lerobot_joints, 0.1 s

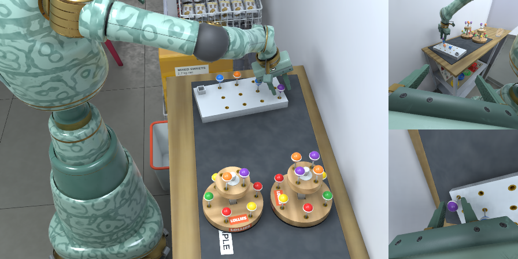R joints 75 41 -106 67 82 -58 -6, 570 -368 77, 30 -16 -94, -83 44 -34, 36. L joints 5 65 -42 124 124 -27 96, 315 133 199, 27 -90 -35, -96 -20 -22, 110. Torso joints 452. Base. Camera -205 -1184 1095, 33 59 -73, 84 -54 -6
{"right_j1.pos": 75.0, "right_j2.pos": 41.2, "right_j3.pos": -106.3, "right_j4.pos": 66.7, "right_j5.pos": 82.3, "right_j6.pos": -58.1, "right_j7.pos": -6.0, "right_grip.pos": 33, "left_j1.pos": 5.4, "left_j2.pos": 65.2, "left_j3.pos": -42.1, "left_j4.pos": 124.3, "left_j5.pos": 123.7, "left_j6.pos": -27.0, "left_j7.pos": 96.1, "left_grip.pos": 100, "t1.pos": 452.4, "forward.pos": 0.0, "left.pos": 0.0, "turn_left.pos": 0.0}

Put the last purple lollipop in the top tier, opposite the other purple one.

{"right_j1.pos": 75.1, "right_j2.pos": 41.2, "right_j3.pos": -106.3, "right_j4.pos": 66.6, "right_j5.pos": 82.4, "right_j6.pos": -58.1, "right_j7.pos": -6.1, "right_grip.pos": 17, "left_j1.pos": 5.4, "left_j2.pos": 65.2, "left_j3.pos": -42.1, "left_j4.pos": 124.2, "left_j5.pos": 123.7, "left_j6.pos": -27.0, "left_j7.pos": 96.1, "left_grip.pos": 100, "t1.pos": 452.4, "forward.pos": 0.0, "left.pos": 0.1, "turn_left.pos": 0.0}
